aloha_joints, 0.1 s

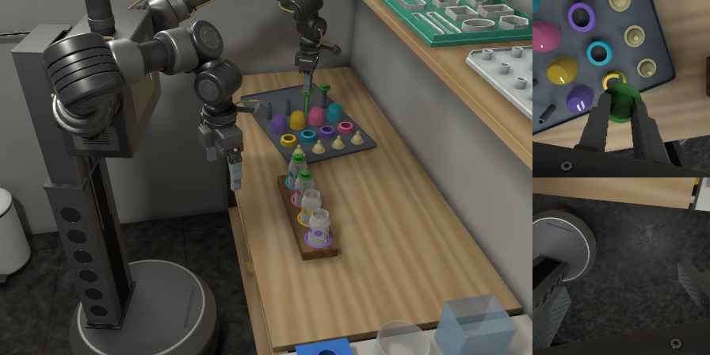R joints 155 48 -135 126 -74 36 -55, 394 -361 1180, 0 0 -100, 53 -85 0, 110. L joints 113 31 -120 84 -74 21 -50, 590 305 1037, 0 0 -100, -20 -98 0, 22. Torso joints 762. Base. Camera 532 -1271 1855, -4 79 -61, 100 5 1
[1.973, 0.534, -2.096, 1.474, -1.294, 0.372, -0.874, 0.20, 2.702, 0.831, -2.356, 2.200, -1.287, 0.636, -0.965, 1.00, 0.762, 0.000, 0.000, 0.000]

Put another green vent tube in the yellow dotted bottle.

[1.996, 0.423, -2.111, 1.506, -1.239, 0.410, -0.728, 0.16, 2.704, 0.832, -2.357, 2.199, -1.288, 0.637, -0.967, 1.00, 0.761, 0.000, 0.000, -0.001]
